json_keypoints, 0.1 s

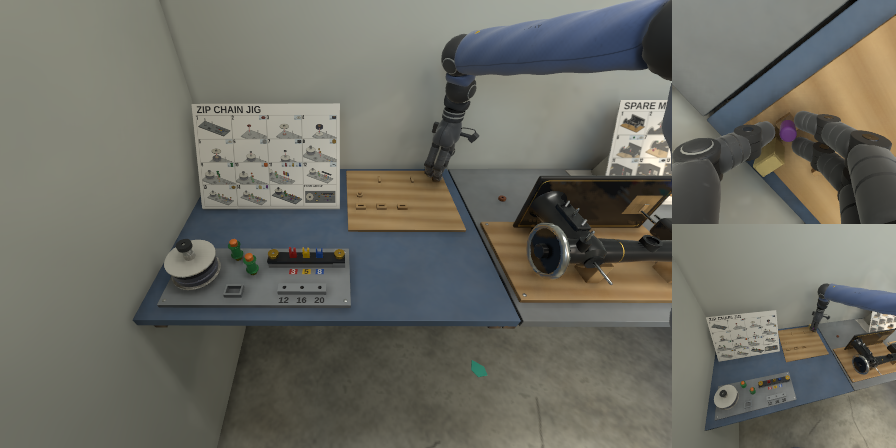R 953 -424 46, 1 0 -100, -70 71 -1, 19, tips 0 -21 177, 15 20 178, -15 20 178. Base. Head -5 43. Camera 140 -14 593, 73 -6 -68, -9 -100 0
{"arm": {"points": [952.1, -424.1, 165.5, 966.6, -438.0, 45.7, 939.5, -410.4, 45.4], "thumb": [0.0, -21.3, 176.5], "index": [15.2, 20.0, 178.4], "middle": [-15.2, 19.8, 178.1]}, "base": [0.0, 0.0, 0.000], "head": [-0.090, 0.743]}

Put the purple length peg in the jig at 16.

{"arm": {"points": [952.0, -423.9, 165.6, 963.0, -434.4, 45.7, 942.9, -413.9, 45.5], "thumb": [0.0, -17.1, 176.5], "index": [15.2, 14.0, 178.4], "middle": [-15.2, 15.4, 178.0]}, "head": [-0.090, 0.746]}
